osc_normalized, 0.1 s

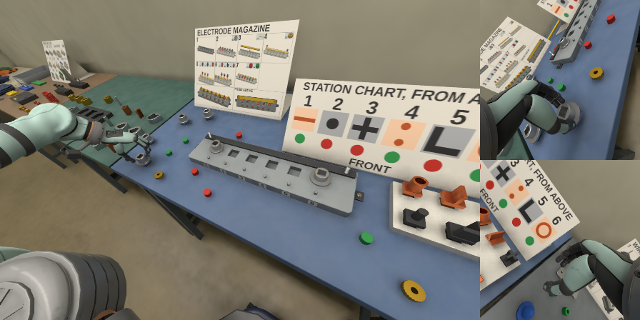R 564 -320 136, 0 0 -100, 98 21 0, 42, tips 13 12 104, 18 66 105, 3 66 106. L 385 576 39, 0 0 -100, -87 50 0, 35, tips 13 -15 104, 17 -63 106, 4 -63 106. Base. Head 30 32. Camera 234 46 389, 53 43 -73, 48 -86 -16

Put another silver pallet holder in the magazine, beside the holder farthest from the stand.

[0.000, 0.000, 0.000, 0.000, 0.000, 0.000, -0.03, 0.000, 0.000, 0.000, 0.000, 0.000, 0.000, 0.000, 0.000, 0.000, -0.001, 0.000, -0.015, 0.000, 0.000, 0.000, 0.34, 0.000, -0.010, 0.000, 0.000, 0.010, 0.000, 0.000, 0.011, 0.000, 0.000, 0.000, 0.000, 0.000, 0.000]
